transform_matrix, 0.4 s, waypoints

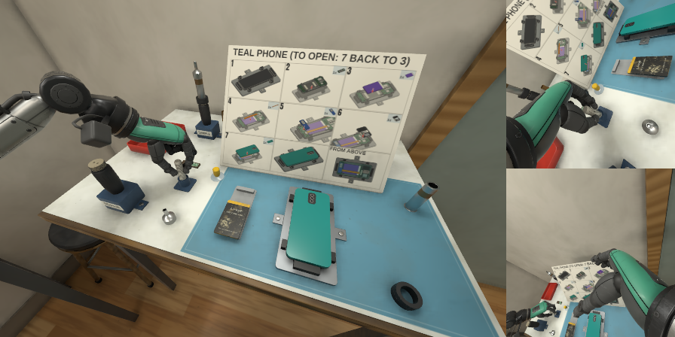R 477 -298 1223, 24 85 -48, 94 -33 -11, 96, tips 15 -12 123, 21 106 124, 4 106 125, -13 107 122, -28 104 102. L 533 175 857, -1 0 -100, -58 82 1, 11, tips 15 -33 124, 24 -57 125, 7 -61 125, -10 -40 66, -21 -39 60. Base. Head 0 26. Camera 225 0 1150, 72 0 -69, 1 -100 0
right matrix: 0.251 0.938 0.240 0.477 0.421 -0.329 0.845 -0.298 0.871 -0.111 -0.478 1.223; gripper: 0.096; thumb: 0.015 -0.012 0.123; index: 0.021 0.106 0.124; middle: 0.004 0.106 0.125; ring: -0.013 0.107 0.122; little: -0.028 0.104 0.102
left matrix: -0.816 -0.577 -0.009 0.533 -0.577 0.817 0.000 0.175 0.008 0.005 -1.000 0.857; gripper: 0.011; thumb: 0.015 -0.033 0.124; index: 0.024 -0.057 0.125; middle: 0.007 -0.061 0.125; ring: -0.010 -0.040 0.066; little: -0.021 -0.039 0.060
base: 0.000 0.000 0.000
head: 0.005 0.452

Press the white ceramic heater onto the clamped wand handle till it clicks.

left gripper: 0.000; thumb: 0.016 -0.039 0.123; index: 0.024 -0.056 0.125; middle: 0.007 -0.059 0.125; ring: -0.010 -0.040 0.063; little: -0.021 -0.039 0.057
